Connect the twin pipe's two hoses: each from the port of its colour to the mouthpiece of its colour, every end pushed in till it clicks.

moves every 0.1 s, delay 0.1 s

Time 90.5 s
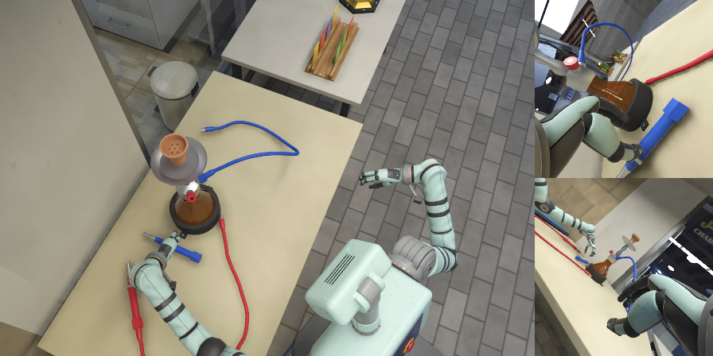C563 R581837416443582506419443509030t513518604i518561605m503561605e643860360 L423855367492595531460525412040t512487604i518434605m503434605e461843284

hold
hold
L500509502
L499519505
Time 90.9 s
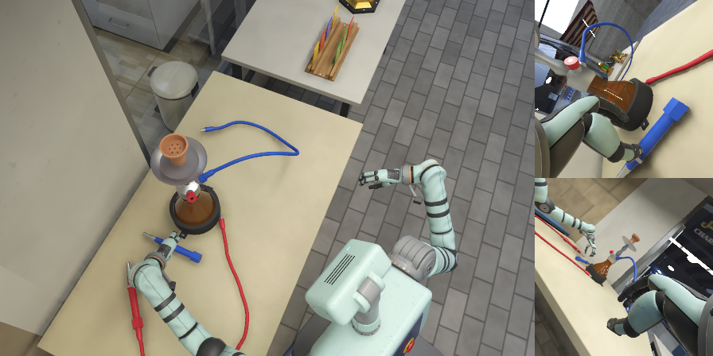C563 R581837415443582506419443509030t513518604i518561605m503561605e643860360 L423856367492595531460525412040t512487604i518434605m503434605e461843284

L498523506
R500498499 L499523507
L499521506500499500500
L499517505
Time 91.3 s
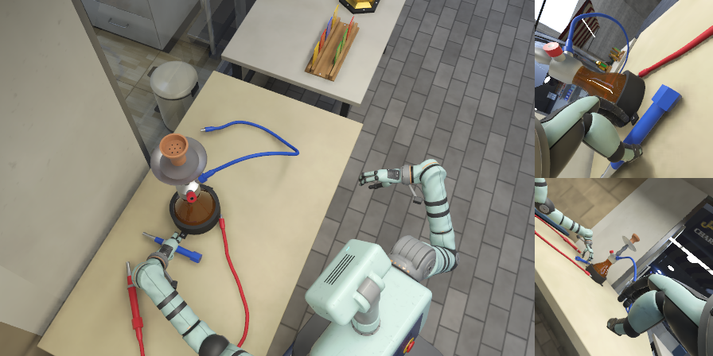C563 R581837415443582506419443509030t513518604i518561605m503561605e643860360 L422867371493595531461525412040t512487604i518434605m503434605e463844287

L500509503
hold
L500499498
Lt501497500i500502500m500503500
Lt501495500i500504500m500505500
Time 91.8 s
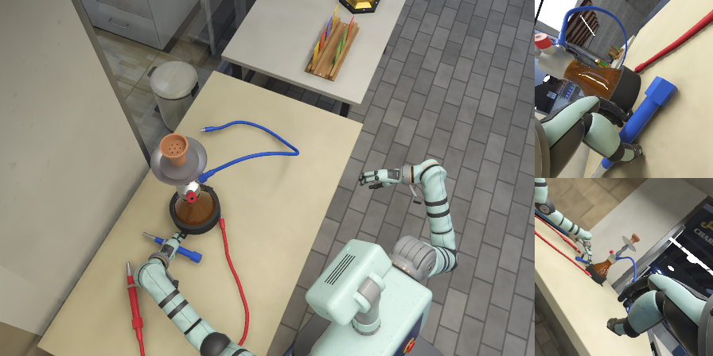C563 R581837415443582506419443509030t513518604i518561605m503561605e643860360 L422870372492595531461525412040t512487604i518434605m503434605e463844288

Lm500505500
Lt500496500i500504500m500505500
Lt500497500i500504500m500505500
Lt500497500m500505500
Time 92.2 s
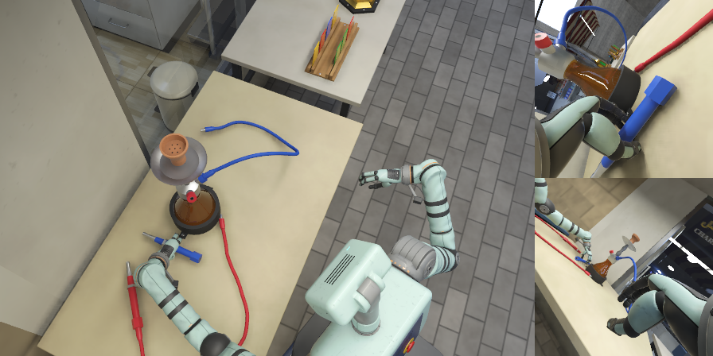C563 R581837415443582506419443509030t513518604i518561605m503561605e643860360 L421870372492595530461525411030t513482604i518439605m503440605e463844287

Lt500497500i500503500m500503500
Lt500497501i500503501m500499500
Lt500497501i500503501
Lt500496500i500504500
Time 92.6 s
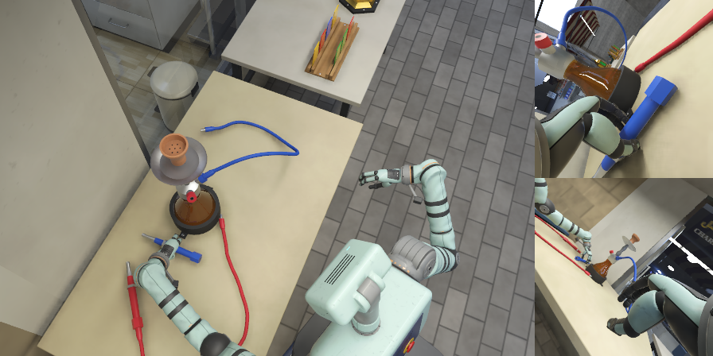C563 R581837415443582506419443509030t513518604i518561605m503561605e643860360 L421870372492595531461525411024t513479605i518442605m503442605e463844287

Lt500494500i500506500
Lt500497499i500502499m500501499
Lt501490497i500507498m500504499
Lt501482494i499512496m500506498
Lt502477492i499515495m501507498
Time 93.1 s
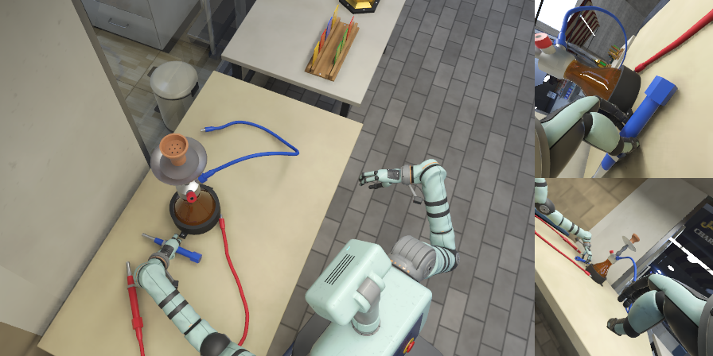C563 R581837415443582506419443509030t513518604i518561605m503561605e643860360 L421870372492595531461525411020t513476605i518444605m503443605e463844287

hold
hold
L501489499
L501480499
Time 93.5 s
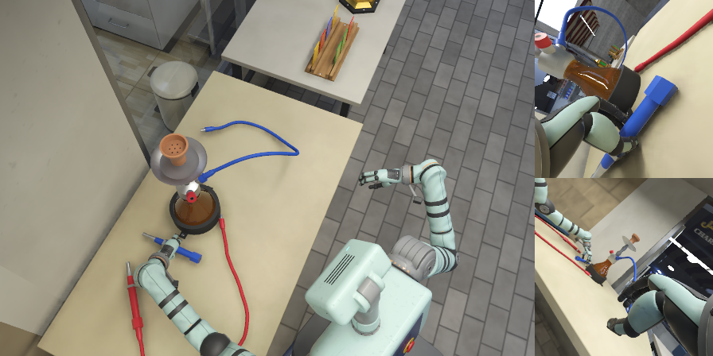C563 R581837415443582506419443509030t513518604i518561605m503561605e643860360 L421870372493595530461525411019t513475604i518445605m504443605e463844287

L500473499
L500470499
L501474498
L501480498
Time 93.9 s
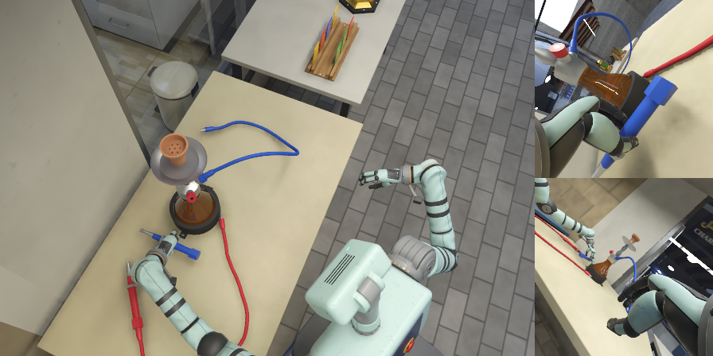C563 R581837415443582506419443509030t513518604i518561605m503561605e643860360 L421859372492595531461525411019t513475604i518445605m504443605e461841288

L500488499
L500496499
hold
hold
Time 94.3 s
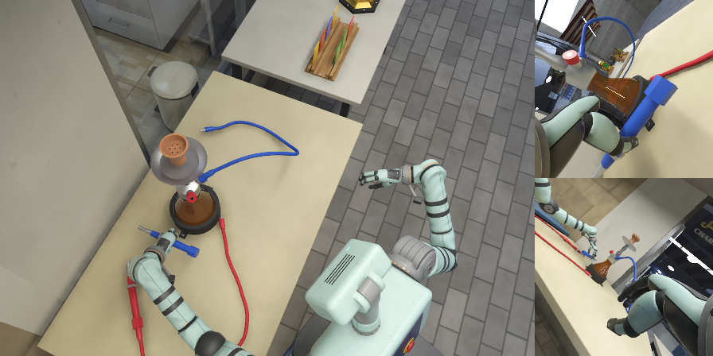C563 R581837415443582506419443509030t513518604i518561605m503561605e643860360 L421855372492595531461525411019t513475604i518445605m504443605e460840288

R496492503499505500500
R490485508497509499500
R484480511495513497500e496494521
R480478514494516497500e496491526
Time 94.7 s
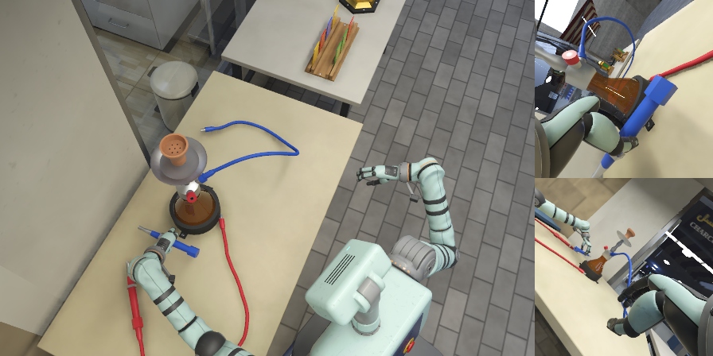C563 R577832419446584509419445522030t513518604i518561605m503561605e642858365 L421855372492595531461525411019t513475604i518445605m504443605e460840288

R477477516494517497500e497487531
R475479516494518497500e497484534
R472480516494518497500e495480536
R471481517494518497500
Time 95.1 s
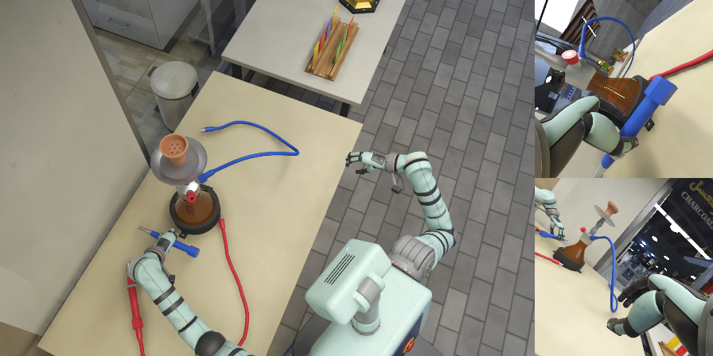C563 R566824427453588513426453548030t513518604i518561605m503561605e642850380 L421855372492595531461525411019t513475604i518445605m504443605e460840288

R469483517495518497500
R468486516494518497500e487468540
R466487517494518497500e482464540
R465488518494517497500
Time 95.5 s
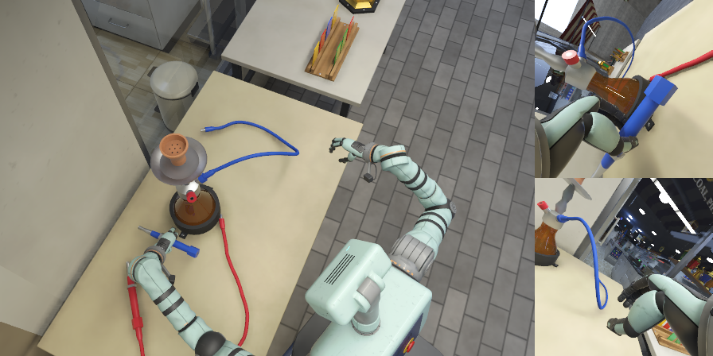C563 R551818435462591515439463571030t513518604i518561605m503561605e637835397 L421855372492595531461525411019t513475604i518445605m504443605e460840288

R465490517494517497500
R464493517494518497500e470456533
R464494518495518497500e462462529 Lt503479493m499507498
R464496519495518498500e455472524
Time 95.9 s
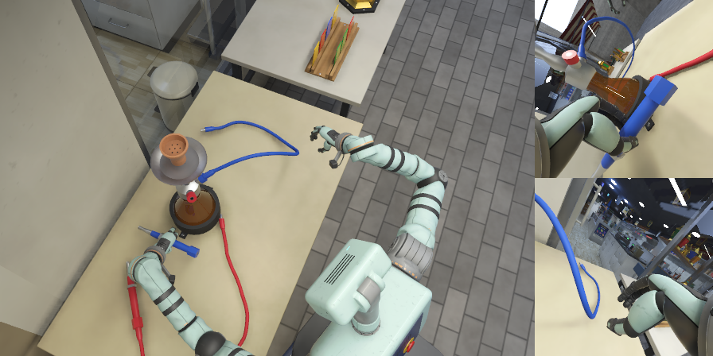C563 R535816444471595514459474587030t513518604i518561605m503561605e624815412 L421855372492595530461525411019t513475604i518445605m504443605e460840288

R464497519494518498500e447485520
R464499518494518497500
R463501518494517497500
R462503518494517497500
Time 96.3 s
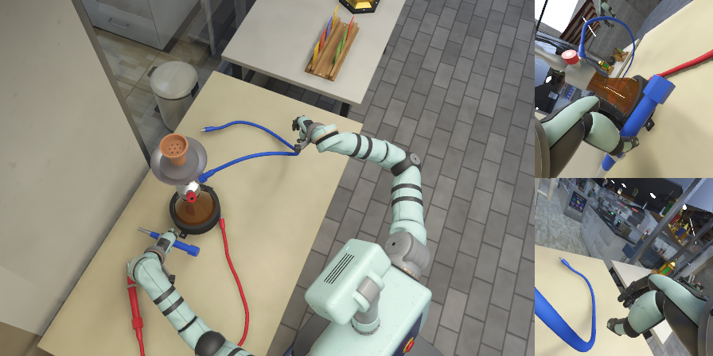C563 R520817453480597511484485598030t513518604i518561605m503561605e600810419 L421855372492595531461525411018t513475605i517445605m503444605e460840288

R462506517494517497500
R463508517495517497500
R465510517495517497500
R468510515495516497500
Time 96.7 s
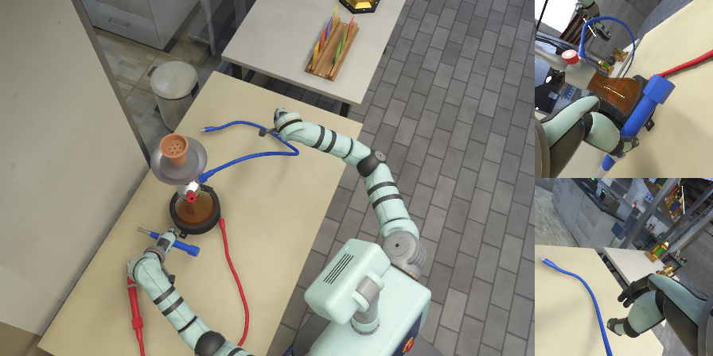C563 R503821462487599505510496599030t513518604i518561605m503561605e574808417 L421855372492595531461525411018t513475605i517445605m503444605e460840288

R476509511497513498500
R484506507498509499500
R492503503
hold
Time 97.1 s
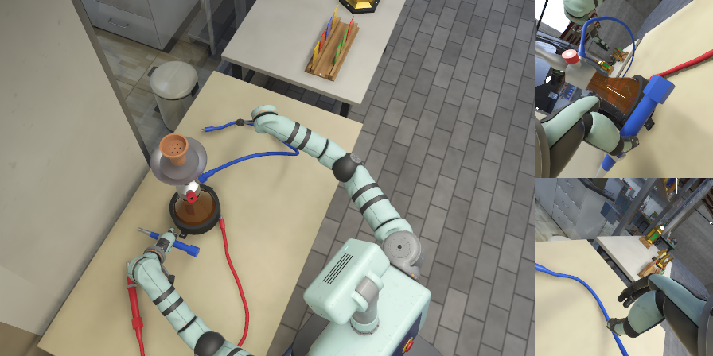C563 R495824466490599502524501597030t513518604i518561605m503561605e560804412 L421855372492595531461525411018t513475605i517445605m503444605e460840287

R501499498501500500500
hold
hold
B500496503
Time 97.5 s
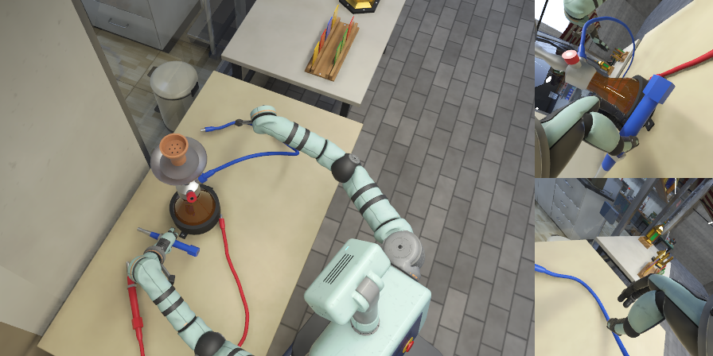C563 R495825466490599503524500597030t513518604i518561605m503561605e560804412 L421855372492595531461525411018t513475605i517445605m503444605e460840287

Lt501480493i500515495 B500487510
B500478517
B501470523
B501462528
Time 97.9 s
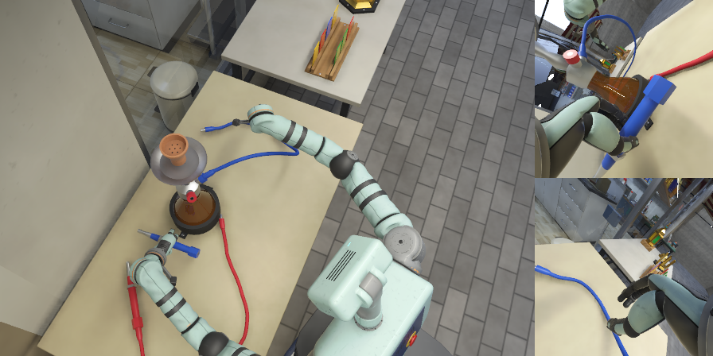C563 R492824469490599502519499598030t513518604i518561605m503561605e559804418 L423855371491595530465526410018t513475604i518445605m503444605e466840289

R502499500 B501455534
B501449539
B502443543
B503438547
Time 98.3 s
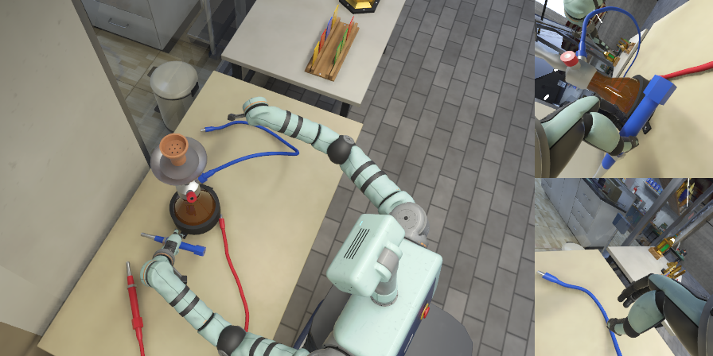C563 R484824475490599501507499600030t513518604i518561605m503561605e557804433 L427855370488595529476526406018t513475604i518445605m503444605e480840294

B503435549
B503433551
B503432552
B503433551
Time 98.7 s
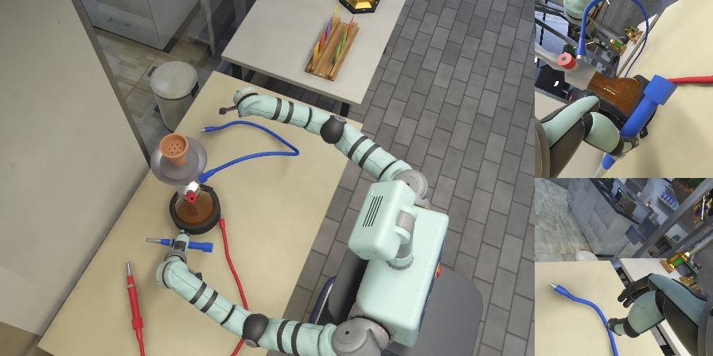C563 R473825483490599499491500600030t513518604i518561605m503561605e551804452 L433855370483595527491525404018t513475604i518445605m503444605e497840303

B503435550
B502437548
B502441545
B502446541
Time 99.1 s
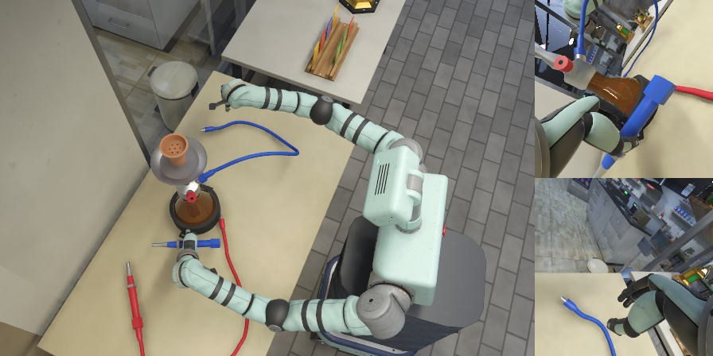C563 R461825488490599498476500597030t513518604i518561605m503561605e543804469 L439855370479595524506525403018t513475604i518445605m503444605e512840313

B502451536
B501458531
Lm501507497 B500466526
B500475520
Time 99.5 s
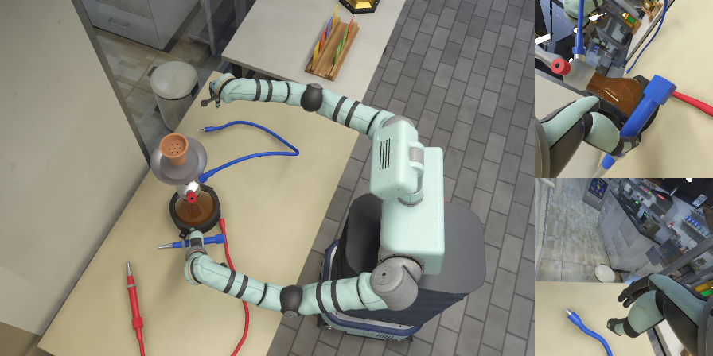C563 R452825491490599497467500594030t513518604i518561605m503561605e536804480 L442855372477595521515525404018t513475604i518445605m503444605e521840322

B501483513
B500492506
hold
hold
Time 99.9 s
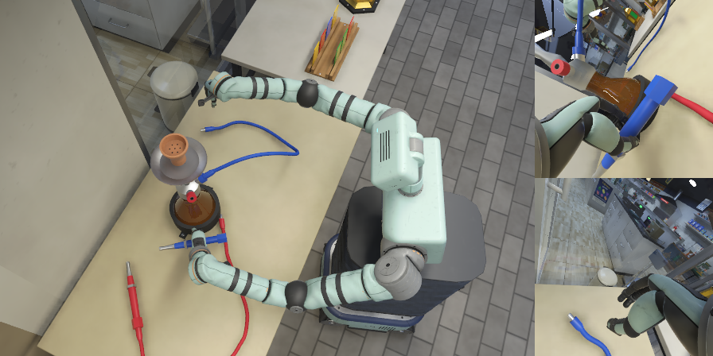C563 R450825491490599496465500593030t513518604i518561605m503561605e534804483 L443855371477595521518525405018t513475605i519445605m503444605e523840324

hold
hold
hold
hold
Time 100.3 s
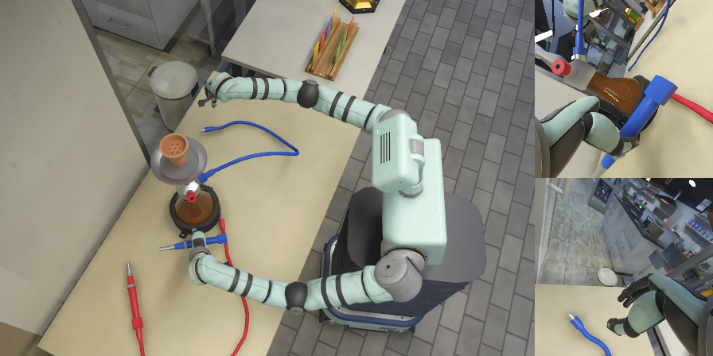C563 R450825491490599497465500594030t513518604i518561605m503561605e534804483 L443855371477595521518525405018t513475605i519445605m503444605e523840324

hold
R503505499 L509495497501496498500
R503513501 L518492494501492495500
R503520502 L526490492501489493500
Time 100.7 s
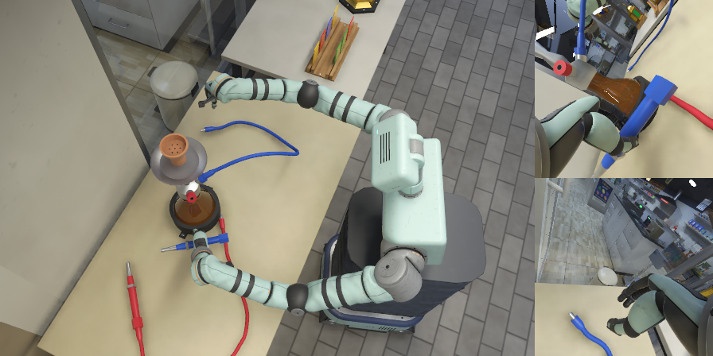C563 R451828491490599497465500594030t513518604i518561605m503561605e535806484 L447854370479596520525525406018t513475605i519445605m503444605e525843322

R503524502 L530488491502486492500
R504528502 L532487492501485491500
R504530503 L533485493500485490500
R503531502 L533482494499485489500e507504487
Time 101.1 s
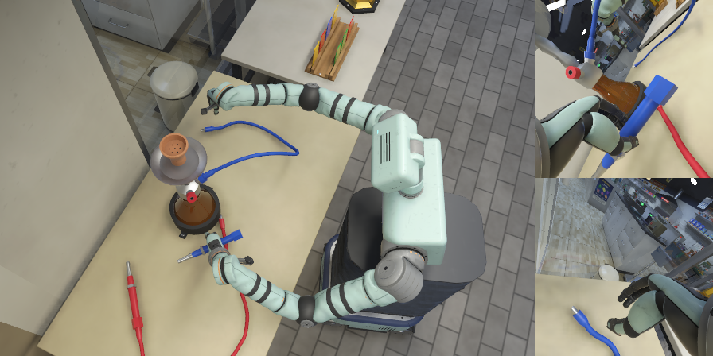C563 R451841493490599497465500594030t513518604i518561605m503561605e537813485 L460849367487598517548522415018t513475604i519445605m503444605e532850314

R503530501 L533479498498485489500e501498489
R503526501 L532475504495486489500e492487490
R502522501 L529471512492488489500
R502516500 L520468526488493493500
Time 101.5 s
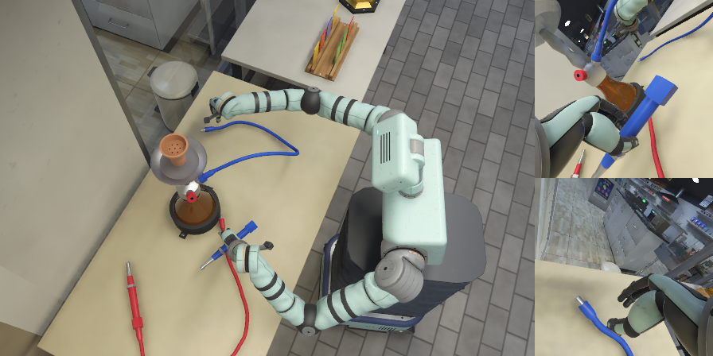C563 R452853493490599497465500594030t513518604i518561605m503561605e539818486 L474839368499600508568507427018t513475604i519445605m503444605e529845309

R502511500 L510470538485497498500
R502505501 L500479546486497504500e473467538
L493491549489496509500e484482547
L493503544492494512500e495496541
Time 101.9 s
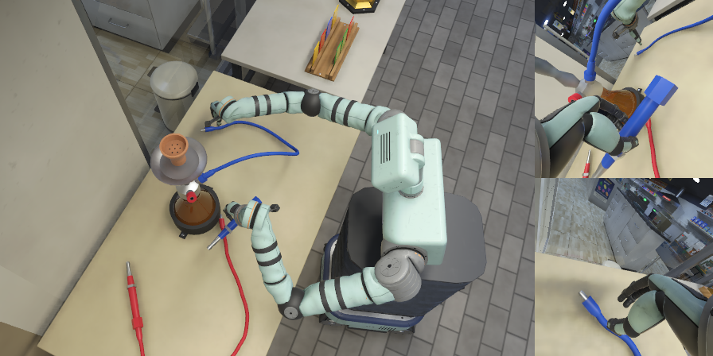C563 R452857493490599497465500594030t513518604i518561605m503561605e539820486 L474831387495599487572494431018t513475604i519445605m503444605e517830323

L497511537496490513500
L501516528500487513500
L503520520502486511500
L505521515504485509500
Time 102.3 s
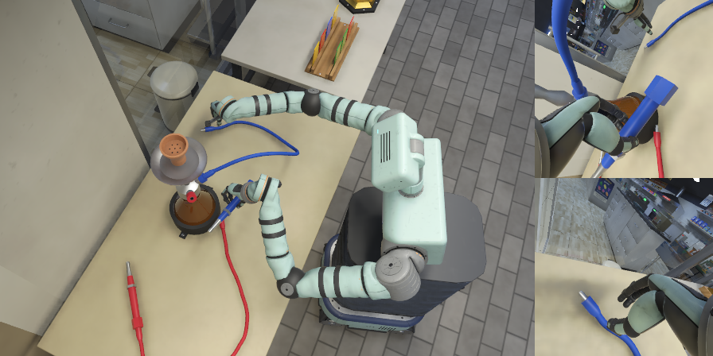C563 R452857493490599497465500594030t513518604i518561605m503561605e539820486 L473838400481596481584506446018t513475604i519445605m503444605e519834334

L507521512505484508500t503480493
L508522509504483507500
L509521506504483507500
L509520504505484506500
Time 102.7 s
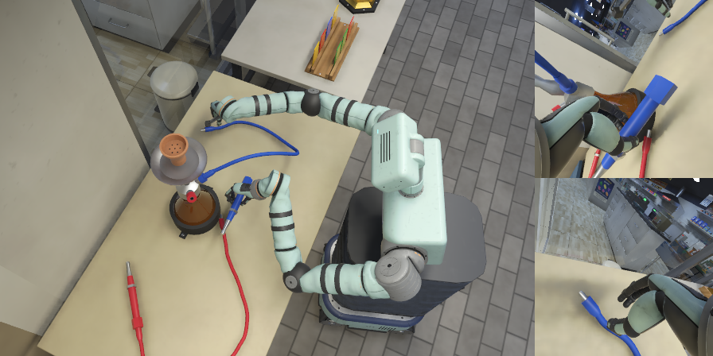C563 R452857494490599496465500594030t513518604i518561605m503561605e539820486 L476849405475595482593519470018t514476605i519445605m503444604e525842340

L510519503505485504500
L509514502504488503500
L506509502503492503500
L504504501502496502500
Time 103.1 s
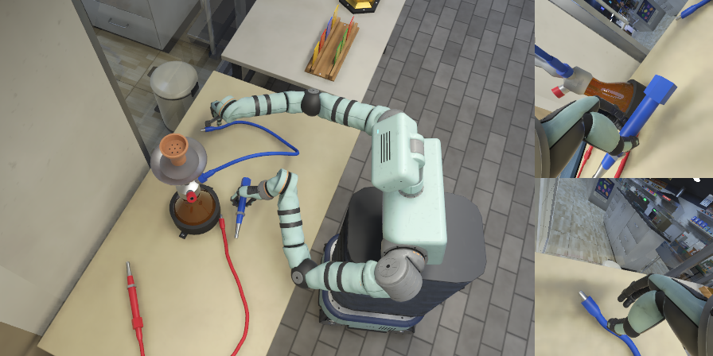C563 R452857494490599496465500594030t513518604i518561605m503561605e539820486 L479856407473595483596525489018t514476605i519445605m503444604e531848344

hold
hold
hold
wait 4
L501507499
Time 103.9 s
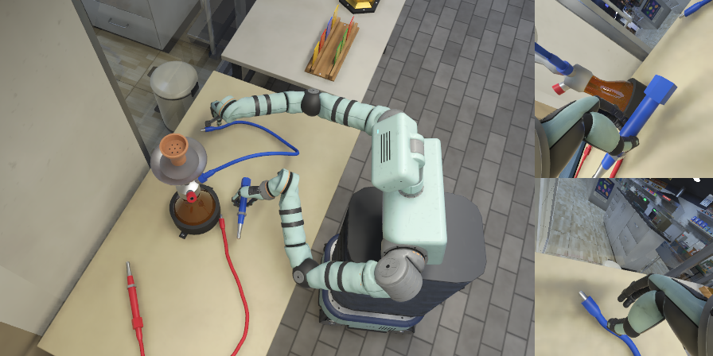C563 R452857494490599496465500594030t513518604i518561605m503561605e539820486 L479856407473595483596526490018t514476605i519445605m503444604e531849344

L501516499
R502498499 L501519498e499501493
L501519499e498500493
L501518499e499501495
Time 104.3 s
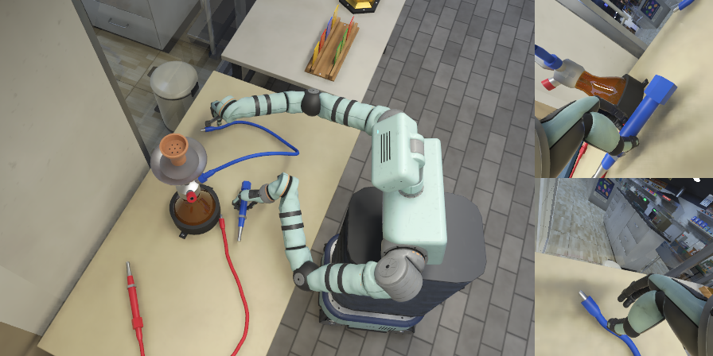C563 R452857494490599496465500594030t513518604i518561605m503561605e539820486 L479865407473595483596526490018t514476605i519445605m503444604e531850342

L501516498t501485495i499512496m500506498e500501496
L501509499t500495499i499504499m500502499
Lt500501500i500499500m500499500
Lt500501500i500498500m500498500
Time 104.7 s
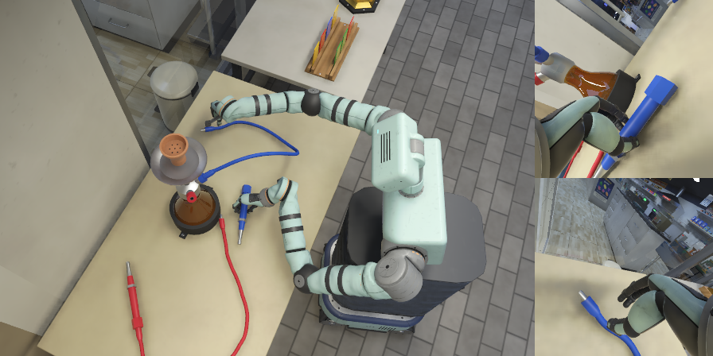C563 R452857494490599496465500594030t513518604i518561605m503561605e539820486 L479870407473595483596526490021t513477605i518444605m503444604e532850340

Lt500501500i500498500m500498500
Lt500501500i500498500m500497500
Lt500506500i500495500m500494500
Lt500510500i500491500m500490501
Lm500493501
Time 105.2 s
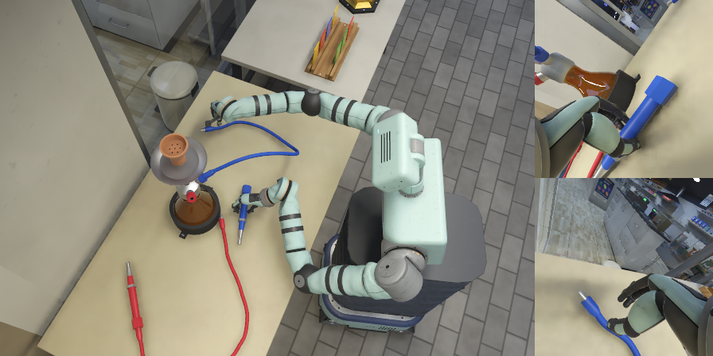C563 R452857494490599496465500594030t513518604i518561605m503561605e539820486 L479870407473595483596526490032t513482605i518438606m503437605e532850340

Lm500497501
Lt500506500
hold
Lt499505500i499500500
Lt500505500
hold
Lt500505500
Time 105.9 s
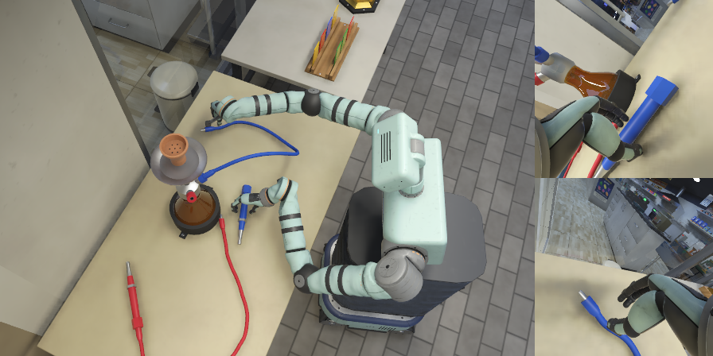C563 R452857494490599496465500594030t513518604i518561605m503561605e539820486 L479870407473595483596526490042t512488604i517434606m503434606e532850340

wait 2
R502504499499502503500 L501499500504500498500
R503512499498503506500 L501498502508501497500
R502520499498503506500 L501497503512502496500
R500524498498502506500 L501496504515502495500
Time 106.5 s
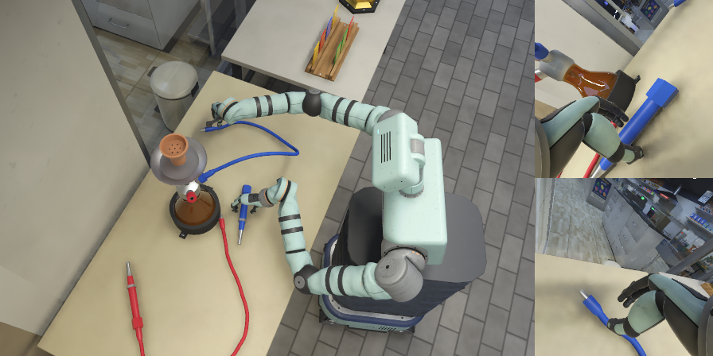C563 R452861494485599495467500595030t513518604i518561605m503561605e541823487 L479870408476597491597523491045t512491604i517434606m503434606e532851338

R498523497498501504500 L500496505517502494500t500498500
R498518498499501502500 L500496505517502494500t500497500e498500487
R500509498 L501497504517502494500e498500486
L501497504517502494500t500498500
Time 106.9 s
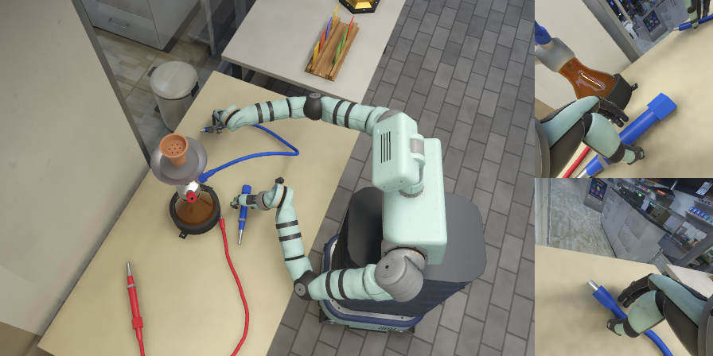C563 R451871493480598493470500595030t513518604i518561605m503561605e542827485 L479869411485597517598516493044t512490605i517434606m503434606e532852333

L501498505517502494500
L500499505517502494500
L500500505517502494500
L500501505517502494500
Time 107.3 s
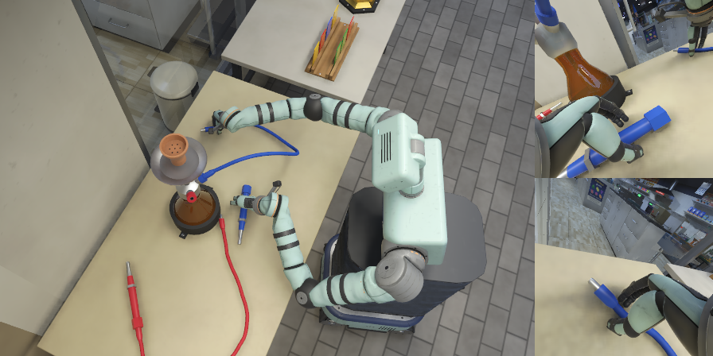C563 R451871493479598493469500595030t513518604i518561605m503561605e542827485 L479868414495591542599508493042t513489605i517434605m503434606e533854328

L501501505516502494500
L501501505515502494500
L501501504513502496500
L500500502509501497500
